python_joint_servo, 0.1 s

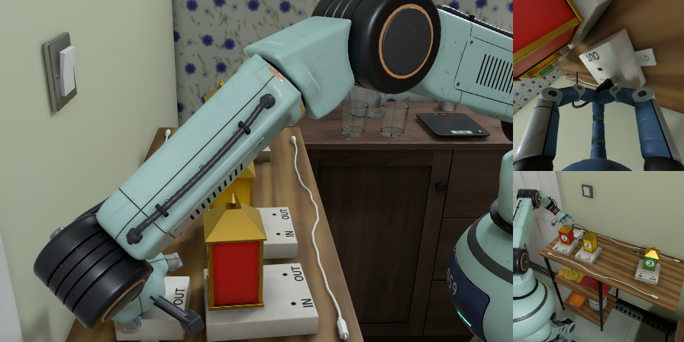R joints -29 58 62 -48 87 18, 556 119 74, 2 -79 -61, 88 30 -36, 1, tips 0 -10 134, 6 3 131, -8 4 134. Torso joints 287. Base. Camera 419 711 493, -2 -92 -40, -100 2 1
arm.servo_j([-0.506, 1.012, 1.084, -0.833, 1.523, 0.322])
arm.gripper.move(0.001)
arm.move_thumb(0.000, -0.010, 0.134)
arm.move_index(0.006, 0.003, 0.131)
arm.move_middle(-0.008, 0.004, 0.134)
torso.move(0.287)
base.move(0.000, 0.000, 0.000)

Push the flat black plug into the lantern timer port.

arm.servo_j([-0.485, 0.966, 1.127, -0.771, 1.445, 0.299])
arm.gripper.move(0.000)
arm.move_thumb(0.000, -0.005, 0.131)
arm.move_index(0.005, 0.003, 0.130)
arm.move_middle(-0.002, 0.000, 0.129)
